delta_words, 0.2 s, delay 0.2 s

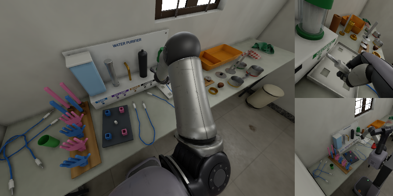R 123 525 535, -16 94 31, 89 0 46, 0, tips 7 41 100, 15 37 102, 5 38 52, -8 37 47. Base. Head -29 53. Camera 623, 0 80 60, 100 0 0

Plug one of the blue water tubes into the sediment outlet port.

R left 43 down 37 near 41 tipnear 6 cw 7 tipright 3t507509496i502491495r500500500 E499500
